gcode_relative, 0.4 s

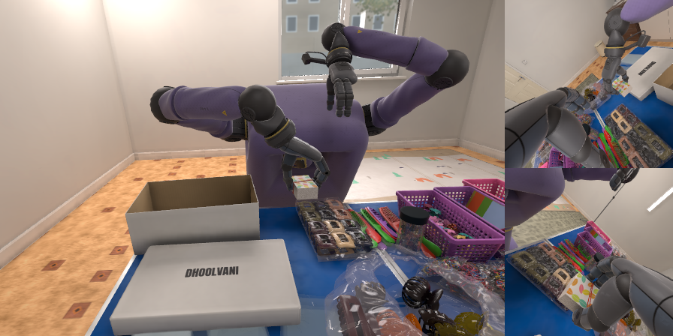R 628 -89 178, 0 0 -100, -6 100 0, 39, tips 17 13 105, 26 67 107, 7 67 107. L 476 26 316, 0 0 -100, -100 0 0, 83, tips 17 11 104, 26 -92 107, 7 -92 107. Camera 1147 -211 409, -94 2 -34, 4 100 -4

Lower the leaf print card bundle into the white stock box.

T1 G91 G1 X-46.7 Y-79.5 Z1.2 A0.0 B0.0 C0.0 S24.2
T1 M100 (thumb) 1.4 0.6 0.7
T2 G91 G1 X0.0 Y-0.1 Z0.0
